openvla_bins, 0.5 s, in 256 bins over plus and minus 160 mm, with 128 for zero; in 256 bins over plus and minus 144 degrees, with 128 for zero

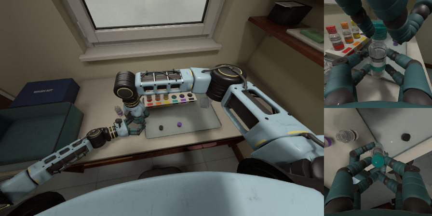R -114 52 522, 0 56 83, 92 33 -21, 18, tips 18 -17 130, 19 17 131, -19 5 127, -19 -5 127. L -109 76 588, 86 -28 42, 48 73 -49, 26, tips 19 20 130, 19 -21 130, -19 -21 130, -19 21 130. Base. Head -8 56. Camera 604, 0 -56 -83

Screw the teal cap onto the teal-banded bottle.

128 132 134 128 128 128 7 128 127 129 128 128 128 128 129 128 128 127 128 128 128 128 128 128 128 23 128 128 128 128 128 128 128 128 128 128 128 128 128 128 128 128 128
